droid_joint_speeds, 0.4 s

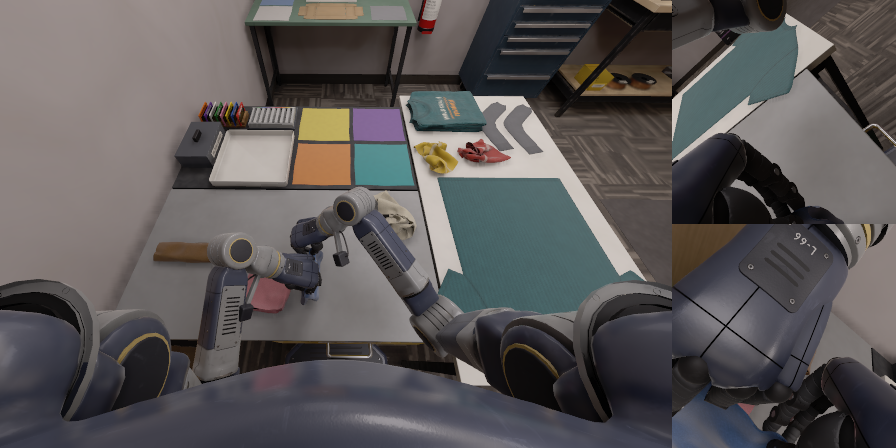R joints -6 18 -31 96 38 -86 -47, 350 76 933, 0 0 -100, -1 100 0, 0, tips 14 36 124, 25 50 125, 4 50 125, -10 43 56, -22 42 50. L joints 3 -14 -7 123 37 -103 -75, 253 77 931, 0 -1 -100, 0 100 -1, 0, tips 15 -36 125, 24 -51 125, 7 -51 126, -10 -43 56, -22 -41 51. Torso joints 685. Base. Head 0 60. Camera 99 1 1530, 50 0 -87, 0 -100 0

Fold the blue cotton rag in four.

[-0.03, -0.05, -0.03, -0.13, -0.03, 0.17, -0.06, 1.00, 0.000, 0.000, 0.000, 0.000, 0.000, 0.000, 0.000, 0.000, 0.000, 0.000, 0.000, 0.000, 0.000, 0.000, 0.000, 0.02, -0.10, 0.07, -0.12, -0.01, 0.12, -0.20, 1.00, 0.000, 0.000, 0.000, 0.000, 0.000, 0.000, 0.000, 0.000, 0.000, 0.000, 0.000, 0.000, 0.000, 0.000, 0.000, 0.000, 0.000, 0.000, 0.000, 0.00, 0.00]
